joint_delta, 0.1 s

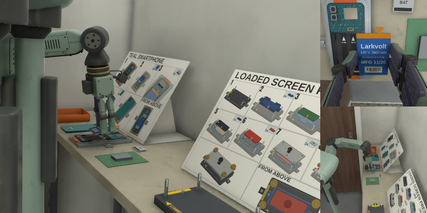R joints -28 103 69 123 74 93 -32, 545 -254 71, 9 -14 -99, -92 -39 -3, 51. Torso joints 569. Base. Camera -461 -249 333, 97 -16 -19, -15 -99 8

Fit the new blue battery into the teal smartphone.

R507500535427488538564495 B500500500
